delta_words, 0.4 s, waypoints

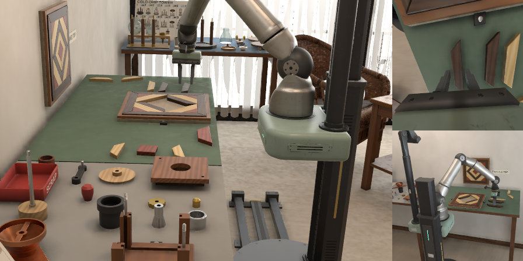R -25 531 2128, -1 100 0, -100 0 7, 35. Base. Camera 569, 1 33 94, 100 -3 0

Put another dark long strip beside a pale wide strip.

R down 17 away 1 B500500500
